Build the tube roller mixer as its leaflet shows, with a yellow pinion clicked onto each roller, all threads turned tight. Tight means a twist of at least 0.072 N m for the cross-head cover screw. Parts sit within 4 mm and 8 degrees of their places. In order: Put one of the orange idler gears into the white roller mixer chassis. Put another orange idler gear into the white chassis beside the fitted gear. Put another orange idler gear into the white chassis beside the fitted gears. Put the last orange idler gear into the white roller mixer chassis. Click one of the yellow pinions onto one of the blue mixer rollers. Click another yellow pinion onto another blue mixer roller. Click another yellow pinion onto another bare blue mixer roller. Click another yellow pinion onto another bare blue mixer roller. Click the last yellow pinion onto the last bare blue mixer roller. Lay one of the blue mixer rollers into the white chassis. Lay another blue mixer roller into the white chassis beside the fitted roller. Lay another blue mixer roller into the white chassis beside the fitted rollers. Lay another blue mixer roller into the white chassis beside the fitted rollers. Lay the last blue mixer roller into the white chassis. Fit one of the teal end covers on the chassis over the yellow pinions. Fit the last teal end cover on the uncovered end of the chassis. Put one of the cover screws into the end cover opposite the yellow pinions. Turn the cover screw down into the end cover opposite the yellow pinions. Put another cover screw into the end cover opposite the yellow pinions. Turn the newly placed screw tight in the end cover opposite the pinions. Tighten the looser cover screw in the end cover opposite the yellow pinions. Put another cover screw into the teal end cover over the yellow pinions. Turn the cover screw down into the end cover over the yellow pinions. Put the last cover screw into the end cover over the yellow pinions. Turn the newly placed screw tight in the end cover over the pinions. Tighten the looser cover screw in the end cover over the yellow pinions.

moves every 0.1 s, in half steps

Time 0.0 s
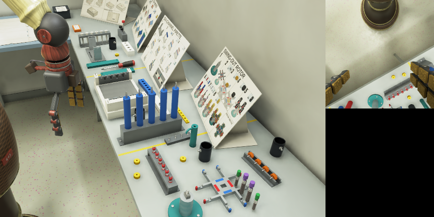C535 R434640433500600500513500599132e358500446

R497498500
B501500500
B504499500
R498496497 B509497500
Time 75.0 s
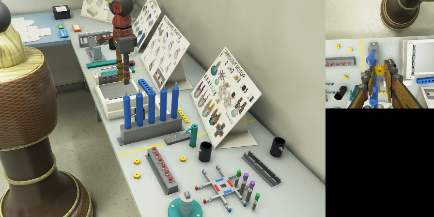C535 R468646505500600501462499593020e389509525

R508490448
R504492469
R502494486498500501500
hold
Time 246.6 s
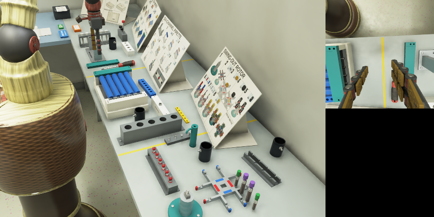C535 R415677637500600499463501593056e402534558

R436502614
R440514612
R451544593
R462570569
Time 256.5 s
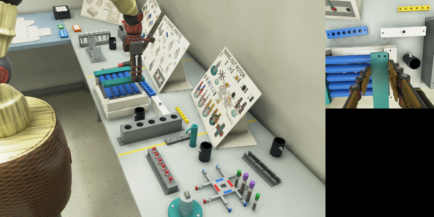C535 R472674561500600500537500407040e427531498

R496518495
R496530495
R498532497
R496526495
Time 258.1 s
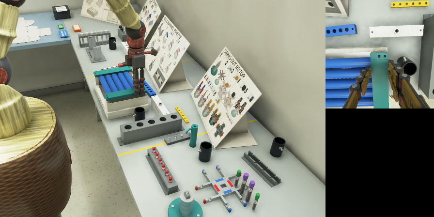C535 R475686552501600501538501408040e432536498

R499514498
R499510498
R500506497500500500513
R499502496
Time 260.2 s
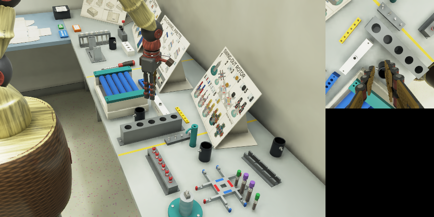C535 R493677526500600501457501410020e438528482

R557498411499564498500
R559500409499564498500
R559504412500564500500
R555522417498562501500
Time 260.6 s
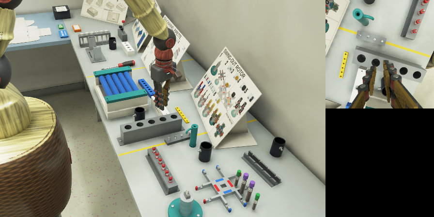C535 R504677511500600501425501433017e445528473

R548546425497556500500
R534570446499540498500
R520584467499524498500
R508580484
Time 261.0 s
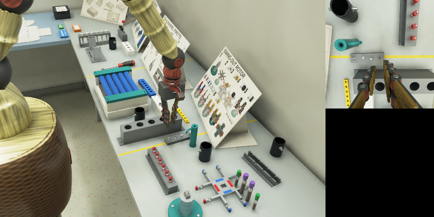C535 R512692499499600500409500459017e454537470

R501568494
R499544498
R496526498
R499510498
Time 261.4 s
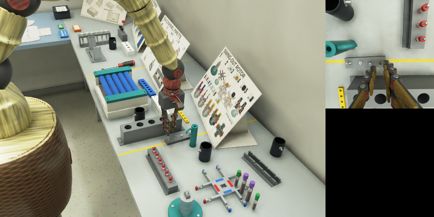C535 R512701498500600500409500459017e458544472

hold
hold
hold
hold
R498506497
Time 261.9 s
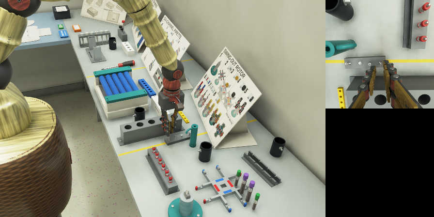C535 R512702499500600500409500459017e459545472

R495516496
R495526496
R497528500
R496524498
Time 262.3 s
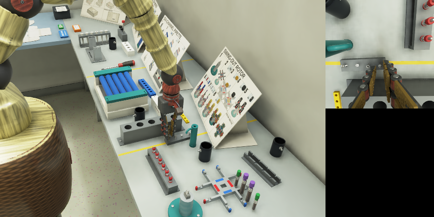C535 R511707499500600500409500459017e460548473

R498514497
R498504497
R498500497
hold
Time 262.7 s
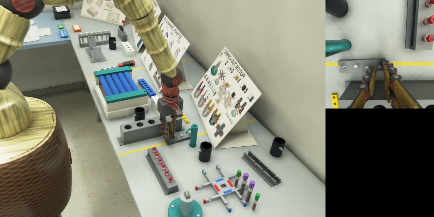C535 R511709499500600500409500459017e461550474

R499498498500500500489
hold
hold
hold
hold
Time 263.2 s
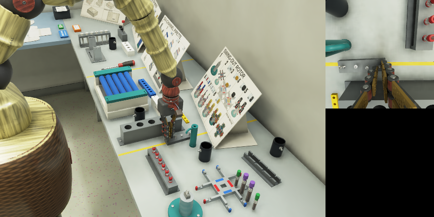C535 R511709499500600500409500459008e461550474

hold
hold
hold
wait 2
R500480497
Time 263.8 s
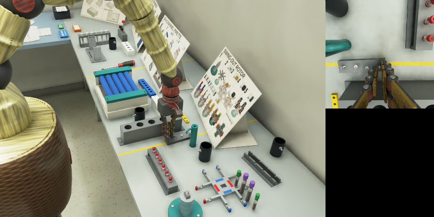C535 R511709499500600500409500459008e461550474

R499460496
R500432497
R496412498
R498388501500498500500
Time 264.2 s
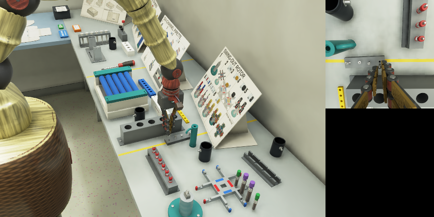C535 R511698499500600500409500459008e457542472

R495376506500492500500
R483384528500474500500
R470408553500454503500
R461444570500440503500
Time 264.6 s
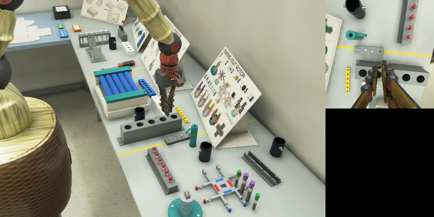C535 R508676504501600500417501445008e446528470

R458470577500436503500
R456490577500434500500
R457494578500432500500
R454496575501432502500
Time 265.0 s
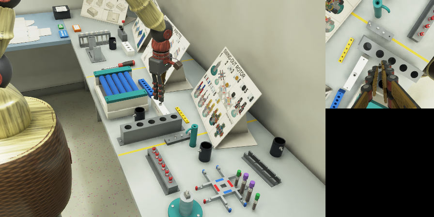C535 R500673520501600499449500414008e441527477

R456496577501432502500
R454498575501434502500
R456498577503434500500
R457496576503434500500
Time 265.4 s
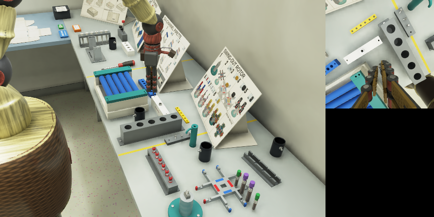C535 R491673536500600499493500400008e437528486

R458498573501434502500
R461504568500440500500
R465510560503448500500
R473520543503460500500
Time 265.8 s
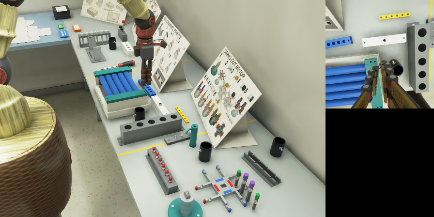C535 R484674550500600499535499406008e433531493

R480526530503472500500
R491526514500484500500
R495522504
R499510498
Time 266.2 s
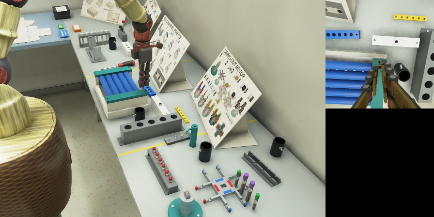C535 R481680555500600499547499412008e434535498

hold
hold
hold
R499500498503500500500
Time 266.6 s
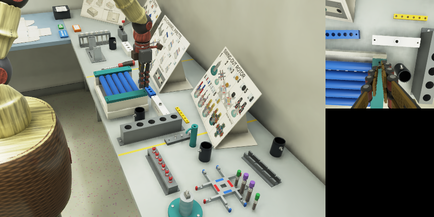C535 R481681555500600500547500412008e434536498

R500506497504502502500
R499510496504502505500
R499510496
R499508498
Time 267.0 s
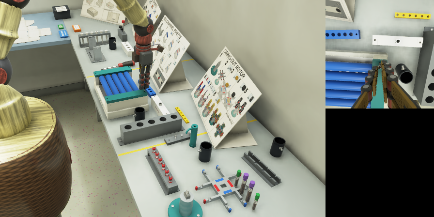C535 R481683555498600502546502411008e435537498

R499508498
R498508497
R499508496
R499508496
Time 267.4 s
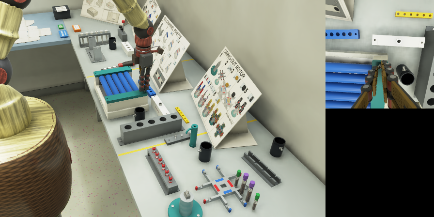C535 R481685555498600502546502411008e436539498

R499510498
R498510497
R499508498
R499506498
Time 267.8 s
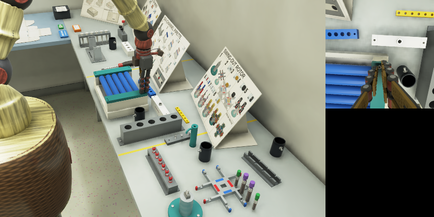C535 R481688555498600502546502411008e436540499

hold
R498496497
hold
hold
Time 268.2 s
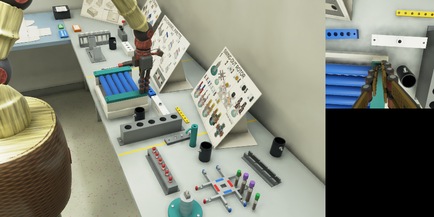C535 R481688555498600501546502411008e436540499

hold
hold
hold
hold
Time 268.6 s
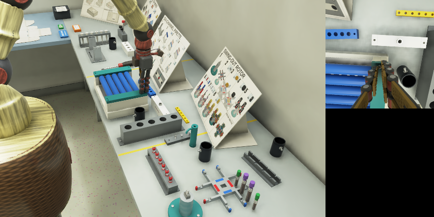C535 R481688555498600502546502411008e436540499

hold
hold
hold
hold
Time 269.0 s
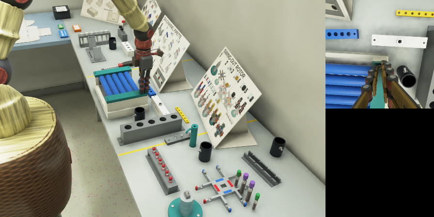C535 R481688555498600502546502411008e436540499

R498496501499546498500
R497496502498592497500
R496496505498620497500
R499496506499624498500
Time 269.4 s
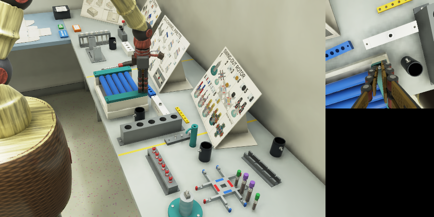C535 R481688556500600501499501400008e436540500

R501494504500626500500
R504494505500626500500
R505494504500626500500
R504494502500628500500
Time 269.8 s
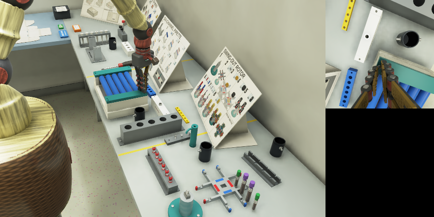C535 R482688557500600500423500436008e436541501

R506494501502628499500
R507494500502628499500
R508494497502626499500
R506494495500626500500
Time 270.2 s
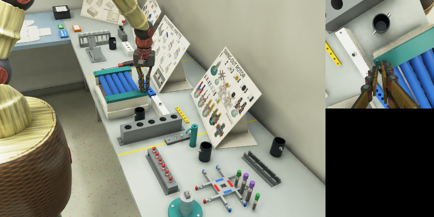C535 R483688557500600500402500518008e437542501

R505494494500626500500
R505494494500626500500
R504494492500628500500
R503494490500628500500
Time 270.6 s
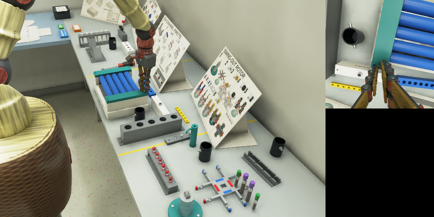C535 R484688557500600500441500581008e437542500

R501494489500628500500
R500494490500626500500
R497494490500626500500
R496494491500626500500
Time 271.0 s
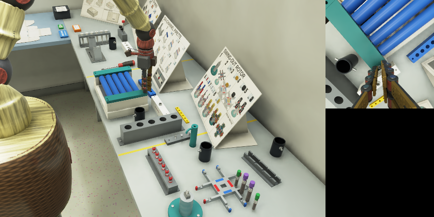C535 R485688555500600500534500594008e437541500

R496494491500628500500
R494494492500628500500
R492494493500628500500
R491494494500626500505
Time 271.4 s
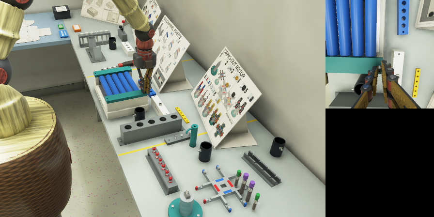C535 R484688554500600500590500544008e437541499

R490494497500626500500
R492494499500622500500
R493494498502584499500
R496494498502532499500
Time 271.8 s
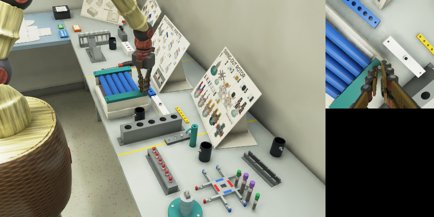C535 R482688554500600500591500459009e436540499

R500494497500464500500
R505496496500410500500
R506498498500380500500
R506498498500372500500
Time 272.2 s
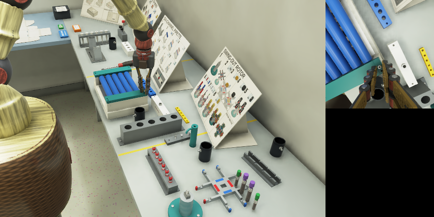C535 R483688554500600500600500504013e436540499

R506496501500372500500
R504496499500372500500
R504496502500372500500
R502496503500372500500
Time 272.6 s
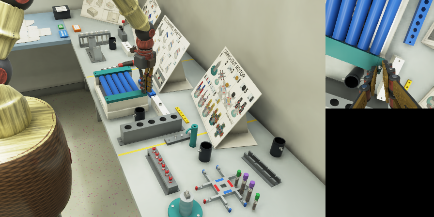C535 R484688555500600500560500580013e437541499

R501496504500372500500
R501496504500372500500
R498498504500372500500
R496498505500372500500
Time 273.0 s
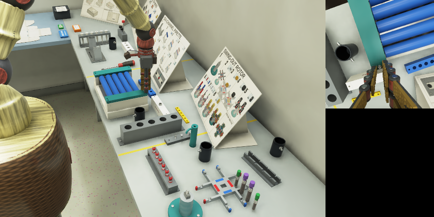C535 R485688556500600500477500597013e437542500

R495496504500372500500
R494496502500372500500
R493496500500372500500
R490496500500372500500
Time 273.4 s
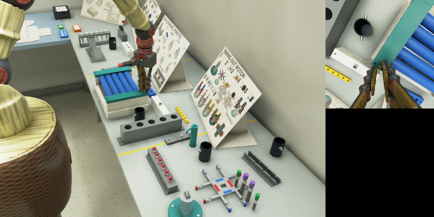C535 R484688557500600500410500544013e437542501

R492496499500372500500
R490496497500372500500
R494496495500372500500
R492496493500372500500
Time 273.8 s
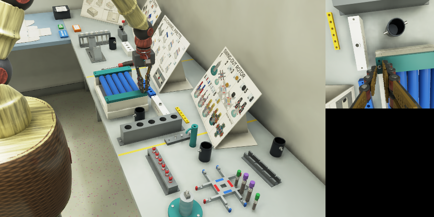C535 R482688557500600500405500469013e436541501

R494496492500372500500
R494498492500372500500
R496496491500372500500
R497496490500372500494
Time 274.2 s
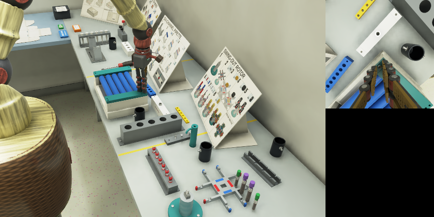C535 R481688556500600500474500404013e435541500

R499496488500372500500
R500496490500376500500
R500496493500416500500
R499496496501462502500
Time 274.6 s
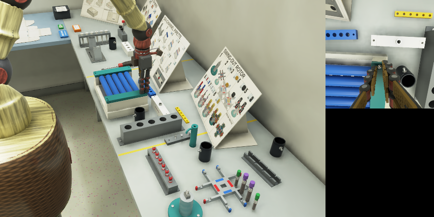C535 R481688555501600500546500411012e435540500

hold
hold
hold
R499496498500500500497
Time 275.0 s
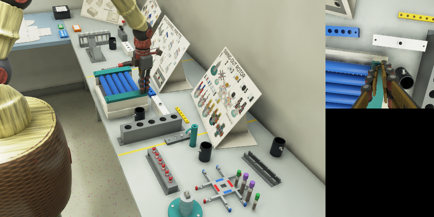C535 R481688555500600500553500415008e436540500

hold
hold
R498496501502550499500
R500496503500598497500
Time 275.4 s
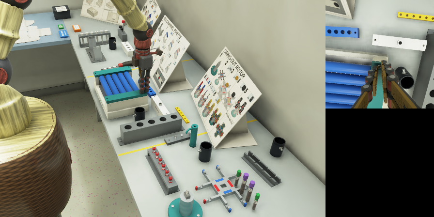C535 R481688555500600500544500410007e436540500

R499496506500626500500
R502496506500626500500
R504496505500628500500
R504496505502628499500
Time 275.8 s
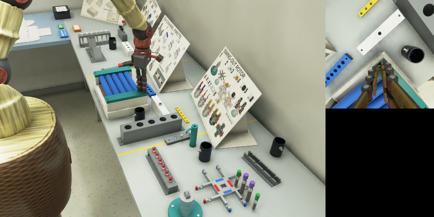C535 R481688556500600500460500408007e436541501

R505496504502628499500
R507496502502626499500
R508496501502626499500
R509496498502628499500
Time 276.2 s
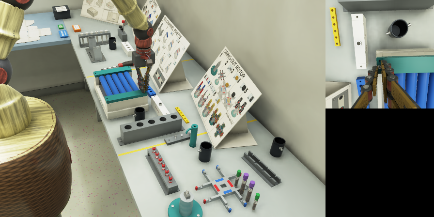C535 R482688557500600500404500471007e436542501

R508496497502628499500
R508496497500628500500
R508496494500628500500
R507496492502628499500
